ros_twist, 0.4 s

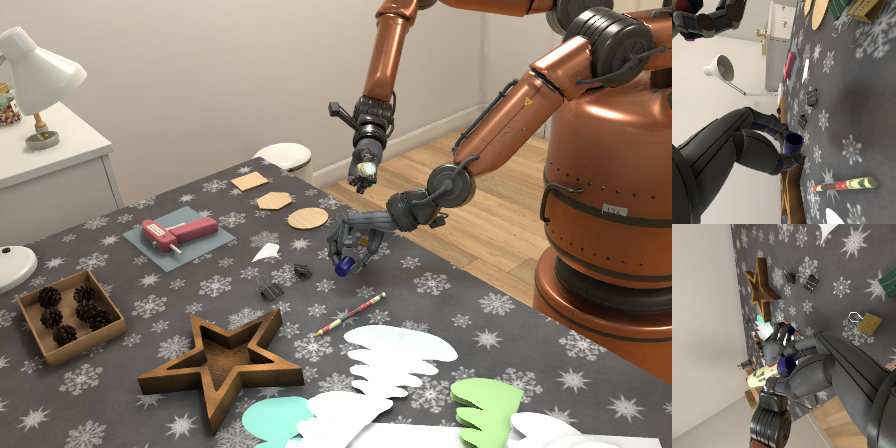R 599 -186 178, 46 81 38, 51 11 -85, 17, tips 12 23 104, 20 52 106, 5 53 105, -8 36 47. L 704 -116 68, 60 -2 -80, -36 89 -29, 19, tips 13 -24 104, 20 -56 105, 5 -55 105, -9 -35 47. Camera 1171 568 642, -47 -71 -51, -80 60 -10

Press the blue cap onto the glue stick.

right_twist: {linear: {x: -0.010, y: 0.004, z: -0.037}, angular: {x: -0.09, y: -0.29, z: -0.27}}
right_gripper: {position: 0.002}
right_thumb: {thumb_x: 0.000, thumb_y: 0.000, thumb_z: 0.000}
right_index: {index_x: 0.000, index_y: 0.000, index_z: 0.000}
right_middle: {middle_x: 0.000, middle_y: 0.000, middle_z: 0.000}
right_ring: {ring_x: 0.000, ring_y: 0.000, ring_z: 0.000}
left_twist: {linear: {x: -0.020, y: 0.025, z: 0.097}, angular: {x: -0.30, y: -0.38, z: -0.49}}
left_gripper: {position: 0.004}
left_thumb: {thumb_x: 0.000, thumb_y: 0.000, thumb_z: 0.000}
left_index: {index_x: 0.000, index_y: 0.000, index_z: 0.000}
left_middle: {middle_x: 0.000, middle_y: 0.000, middle_z: 0.000}
left_ring: {ring_x: 0.000, ring_y: 0.000, ring_z: 0.000}
